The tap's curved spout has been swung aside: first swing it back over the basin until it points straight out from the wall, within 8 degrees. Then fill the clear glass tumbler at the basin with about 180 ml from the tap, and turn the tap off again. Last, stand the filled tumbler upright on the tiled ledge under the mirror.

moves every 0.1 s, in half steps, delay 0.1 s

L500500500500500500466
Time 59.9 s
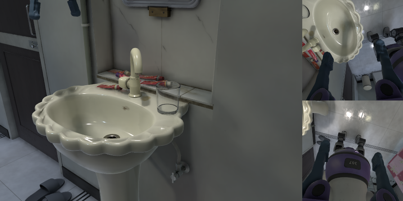C523 R374497351500600500437500422100e318458296 L443515418500600500437500422100e402462487

L505510519498486490500
L513526546492464475500
L514532557488456470500
L513530550490460474500
L514526544493464477500
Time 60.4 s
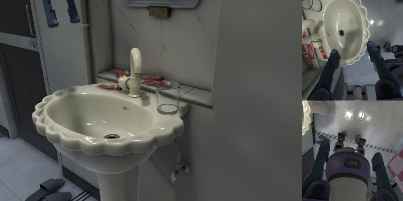C523 R374497352500600500437500422100e318458296 L446521429520598495462503407066e398481501

L518528541496462475500e509666509
L526534544496454473500e503664494
L537540550498444471500e488602498
L546540547500440472500e485532506
L549534536504446476500
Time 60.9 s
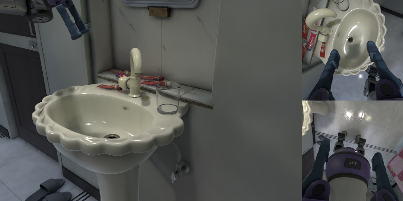C523 R374496351500600500437500422100e318458296 L454531441544589507509503400066e397513503

L549530523507452483500
L550528519508456487500
L550526518506458489500e521324471
L551526514506458489500e532346432
L552530506507458491500e545382403
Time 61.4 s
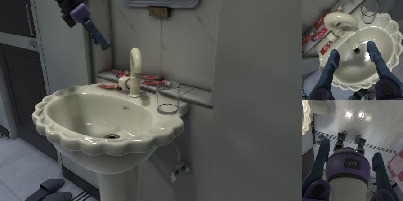C523 R374497351500600500437500422100e318458296 L468539446548582533551505414066e402477495

L562530507508452489500e553426391
L569536510508444487500e559462377
L571540513508442485500e557492377
L567542512508446485500e553526389
L554544520505460491500e538540423
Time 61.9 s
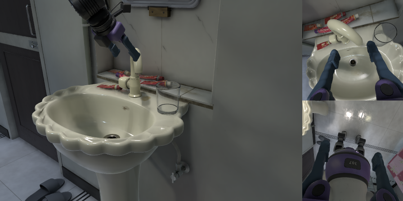C523 R374497351500600500437500422100e318458296 L487549450532572561587502451066e418469463

L538548530503478494500e524540459
L529548539501490496500
L522548542
L511534532
L504512513
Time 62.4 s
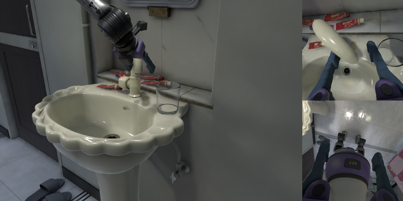C523 R374497351500600500437500422100e318458296 L494561459527571565592500461066e422479458

hold
hold
L494500499500502500465
L490500499
L486498496500504500500
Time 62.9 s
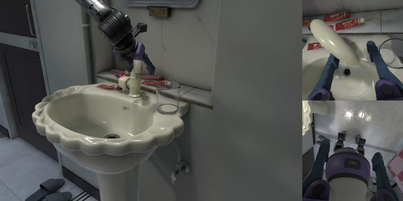C523 R374497351500600500437500422100e318458296 L493561459528571565592500460058e421478459

L482496495500506500500
L472498498500510500500
L460498500500514500500
L451500505500518500500
L448500510500520500500
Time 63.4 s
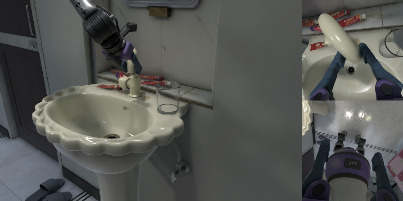C523 R374497351500600500437500422100e318458296 L484561458536571561586500450032e417473468

L449500517500520502500
L452500521500520502500
L461500520500516500500
L469502518500512500500e476500539
L484502512502508500500e487498518
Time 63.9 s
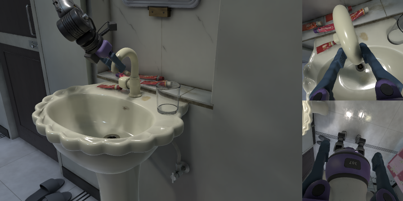C523 R374497351500600500437500422100e318458296 L472561463546571553576499435031e409472484

hold
hold
hold
L478492470500502500540
L458486441500504500540
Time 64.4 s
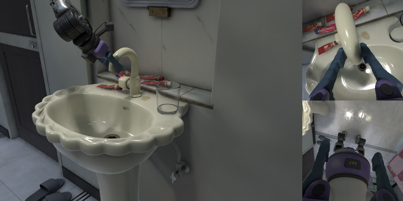C523 R374497352500600500437500422100e318458296 L470560461547571553575500434034e409472484

L462484432500506500540
L479490434500508500540
L518498436500514500529
L556504437500520500500
L577508443500522500500
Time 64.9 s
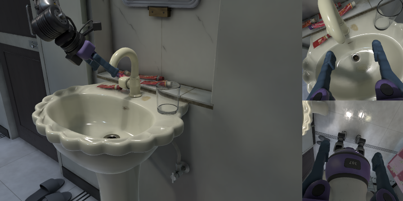C523 R374497351500600500437500422100e318458296 L470558443553570548567500426100e414469472

L588510452500520498500e523504443
L593512469500512498500
L597514486500506500500
L602516495
L595514500
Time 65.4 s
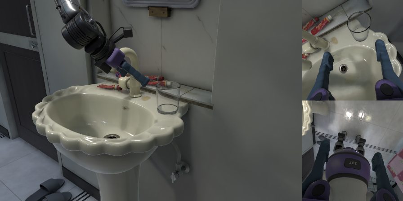C523 R374497351500600500437500422100e318458296 L496562435557570543560501420100e421474457

L558508503
L520500503
hold
hold
hold
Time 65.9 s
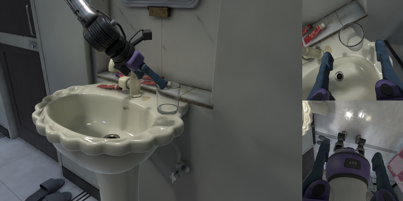C523 R374497351500600500437500422100e318458296 L504563435558570543559500419100e422477453

hold
hold
L502500502
hold
hold
hold
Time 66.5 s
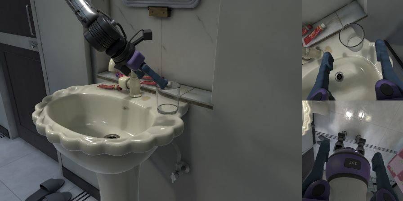C523 R374497351500600500437500422100e318458296 L504563436558570543559500419100e422477454

hold
R500504500
R500510500e500508500 Le498502502
R500514500e500516500 L500498500e497506506
R500520500e500522500 Le495510507
R500526500e500526500 Le495512509
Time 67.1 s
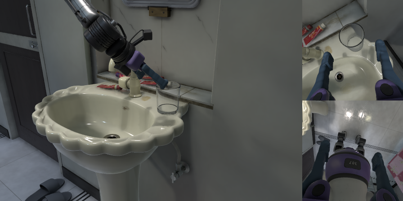C523 R374500351500600500437500422100e319461296 L504563436558570542559500419100e422479455

R500530500e500530500 Le493516509
R500532500e500534502 Le492518511
R500536500e500538502 Le492520511
R500538500e500540500 Le492522511
R500540500e500540500 Le492522511
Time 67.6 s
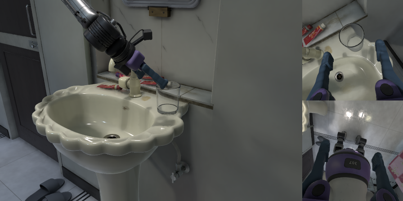C523 R374510351500600500437500422100e318471296 L504563436558570542559500419100e420484458

R500542500e500540500 Le491522509
R500540500e500540500 Le491524509
R500538500e500540500 Le491524509
R500534500e500536500 L500500500e493522507
R500530500e500532500 Le493520505
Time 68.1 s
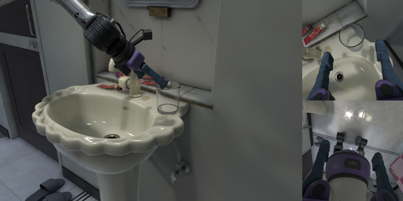C523 R374521351500600500437500422100e318482296 L504563436558570542559500419100e417491460

R500528500e500528500 Le495518505
R500524500e500522500 Le495516503
R500518500e500516500 L500502500e496512501
R500510500e500510500 Le498506500
hold
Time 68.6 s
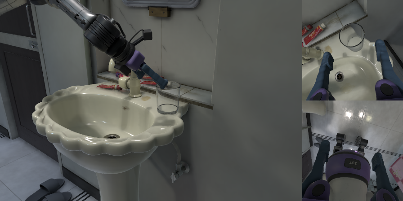C523 R374526351500600500437500422100e318488296 L504563436558570542559500419100e416494461

hold
hold
L520522513
L539544526
L544552529
L542548529
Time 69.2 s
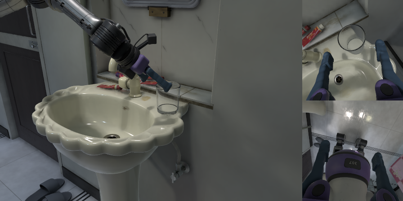C523 R374527351500600500437500422100e318488296 L509569439557570543559501420100e419500459

L541544526500502498500
L537540526
L524528518
L511514508
hold
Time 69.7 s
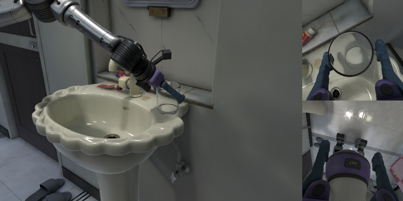C523 R374527351500600500437500422100e318488296 L518580445558569543559500419100e422507456

L500502500
L500502500500500500460
L500500500500500500460
L500500500500500500460
L500500500500500500460
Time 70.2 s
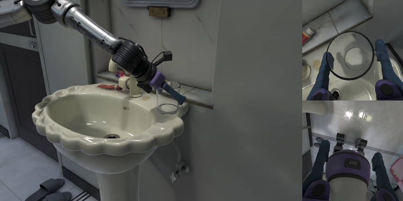C523 R374527351500600500437500422100e318488296 L519580445558569542559500419089e422508456

L500500500500500500490
L500500500500500500490
L498498500500500500490
L498488498
L497476495
L495468493
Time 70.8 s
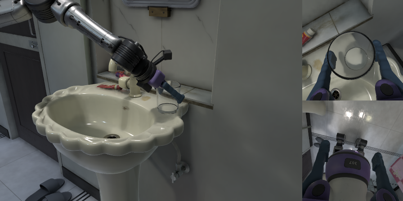C523 R374527351500600500437500422100e318488296 L518578445558569542559500419088e422506456

L495468493
L496480497
hold
hold
hold
L500498498
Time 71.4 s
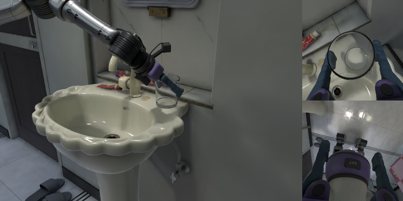C523 R374527351500600500437500422100e318488296 L517573444558569542559500419088e421504457

L493498495
L459500480500502500500
L420502464502506500500
L405502458502506498500
L406508464502506498500
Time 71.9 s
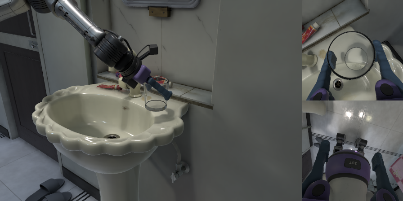C523 R374527351500600500437500422100e318488296 L503574437561568541556500417088e417498462

L414522481502508500500
L421534502502510500500
R500500500 L428548524502510500500
L433560541502510500500
L440568550502510498500
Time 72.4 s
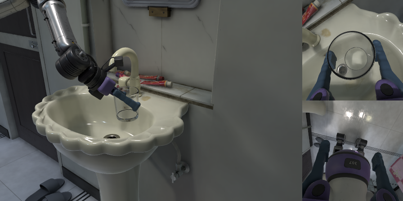C523 R374527351500600500437500422100e318488296 L482585440565567536548501412088e413499475

L442568552502512498500e484532552
L446568551504512501500
L454564548502508500500
L472562542502504500500
L487558532
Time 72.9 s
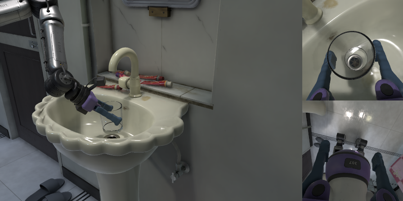C523 R374527352500600500437500422100e318488296 L469604453569566531539502408088e410510487

L497546520
L499532508e509514491
L500514502e505504495
Le500500500
hold
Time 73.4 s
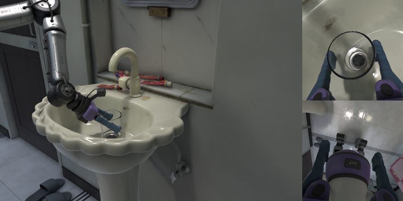C523 R374527351500600500437500422100e318488296 L469611456568566531539503408088e411514486

L500502500
hold
L500502500500500500513
hold
hold
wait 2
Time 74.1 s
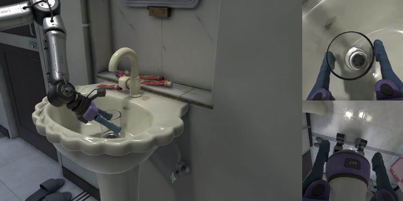C523 R374527351500600500437500422100e318488296 L469612456568566531539503408100e411514486

hold
L498496500
L487470494497500506500e486468510
L475440488494500513500e474436514
L471424490496504514500e466420509
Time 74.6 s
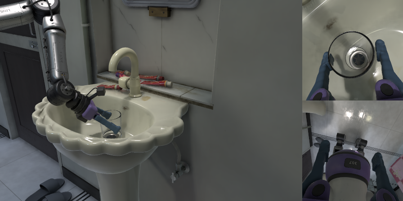C523 R374527351500600500437500422100e318488296 L467607455566568530539503408100e408507488

L470424496498508514500e462410500
L472434514508518511500e456406494
L471440532519532507500e449404488
L469444544523540505500e439408487
L470446550526544504464e433416488
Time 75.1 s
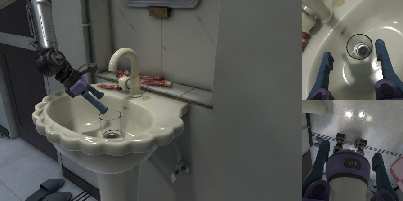C523 R374527351500600500437500422100e319488296 L458588459565573523520513403100e394481487

L480454554528548504500e435430488
L494460556527548506500
L518470559527546510500
L539478564527546512500
L555486569525546512500
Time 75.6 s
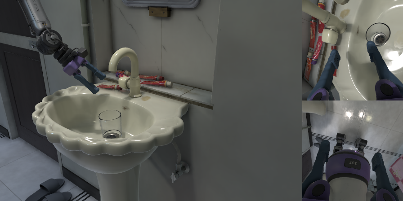C523 R374527351500600500437500422100e318488296 L458577475568573511474537411064e381468484

L563492568524544514500
L557506553519534511500
L548522531511520506500
L540534514506508503500
L536538503
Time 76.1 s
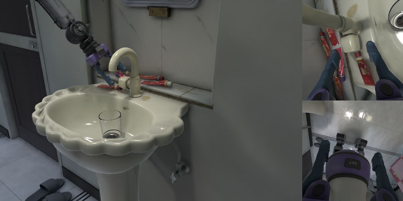C523 R374527351500600500437500422100e318488296 L473578489563578503445547431064e388475485

L526530500
L516518500
L506508501
L500502498500500500460
L500500498500500500460
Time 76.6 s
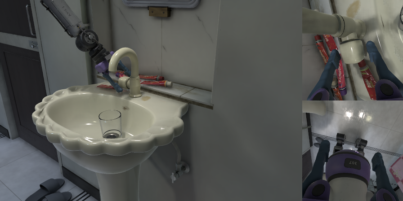C523 R374527351500600500437500422100e318488296 L478584489563578503445547431064e393479486

L500500500500500500460
L500500500500500500460
L500498502500500498490
L500498502500500498490
L500498502500500500490
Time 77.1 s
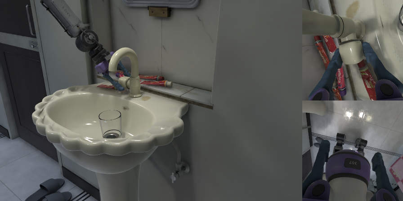C523 R374527351500600500437500422100e318488296 L478585489563578502444547431045e393479486

hold
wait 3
L500500502491500509500
L500500500479500517500
L498498500475500521500
L498498500473498520500e502512510
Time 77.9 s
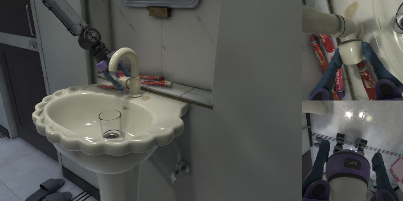C523 R374527351500600500437500422100e318488296 L478585488555583494441534427044e393480486

L498498500475498521500
L500498500475500521500
L500498500473500520500
L500498500473500520500
L500498500475500521500
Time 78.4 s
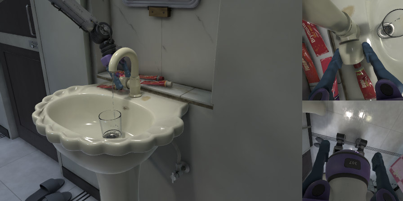C523 R374527351500600500437500422100e318488296 L477585488537588471437502423044e396486489

L500498500475500521500
L500498500475498521500
L500498500477498519500
L502498502484498512500
hold
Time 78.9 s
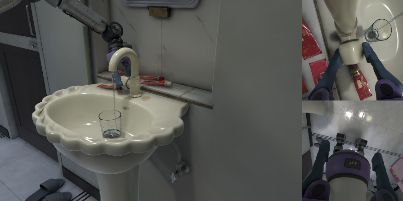C523 R374527351500600500437500422100e318488296 L476585487521585451439472426044e400496492

hold
hold
hold
hold
hold
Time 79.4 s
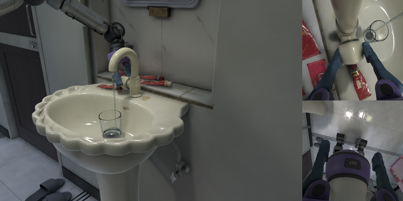C523 R374527351500600500437500422100e318488296 L476585487520584450440471426044e400497492

hold
hold
hold
hold
hold
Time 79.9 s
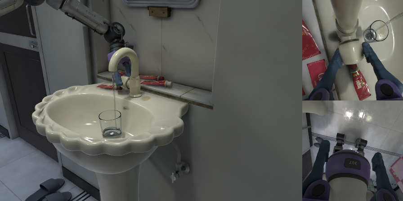C523 R374527351500600500437500422100e318488296 L476585487520584450440471426044e400497492

hold
hold
hold
hold
hold
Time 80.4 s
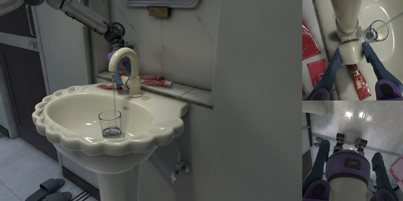C523 R374527351500600500437500422100e318488296 L476585487520584450440471426044e400497492

hold
hold
hold
hold
hold
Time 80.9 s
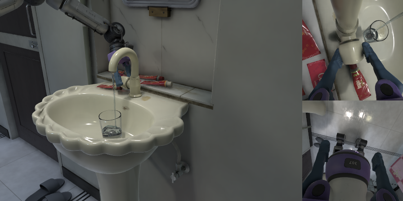C523 R374527351500600500437500422100e318488296 L476585487520584450440471426044e400497492

hold
hold
hold
hold
hold
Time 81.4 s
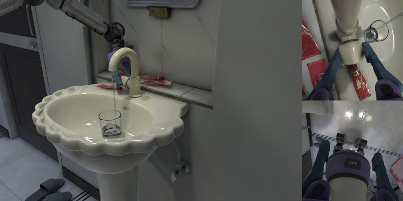C523 R374527351500600500437500422100e318488296 L476585487520584450440471426044e400497492

hold
hold
hold
hold
hold
